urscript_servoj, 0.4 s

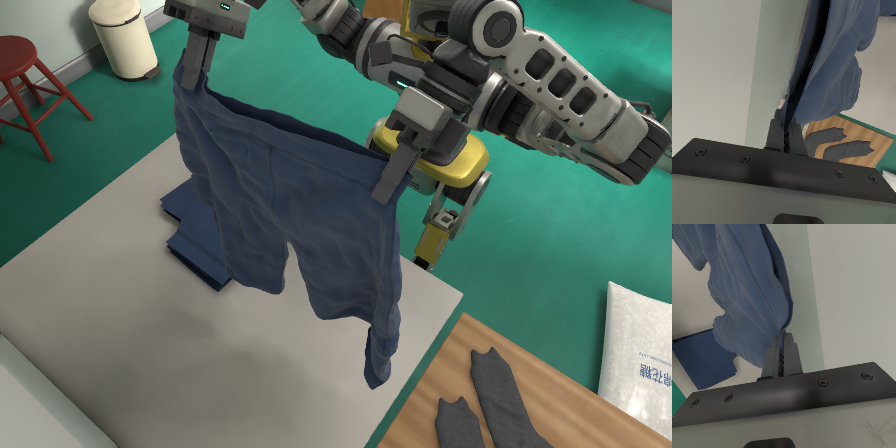R joints 154 29 -116 77 -62 78 -49, 504 -150 587, 64 11 -77, 77 1 64, 3. L joints 134 34 -84 79 -85 96 -44, 501 171 586, 64 -8 -76, -76 -1 -64, 3. Torso joints 417. Base. Camera 835 340 1052, -46 -33 -82, -60 80 2
servoj([2.6802, 0.5063, -2.0223, 1.3523, -1.0815, 1.3594, -0.8564]) # right
rq_move(248) # right
servoj([2.3440, 0.5994, -1.4630, 1.3806, -1.4861, 1.6748, -0.7689]) # left
rq_move(247) # left
set_torso([0.417])
set_base([0.000, 0.000, 0.0000])

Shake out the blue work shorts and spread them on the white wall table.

servoj([2.6264, 0.6140, -1.9506, 1.3745, -1.0132, 1.2871, -0.9362]) # right
rq_move(255) # right
servoj([2.3447, 0.6010, -1.4621, 1.3823, -1.4865, 1.6742, -0.7697]) # left
rq_move(255) # left
set_base([0.000, 0.000, 0.0003])
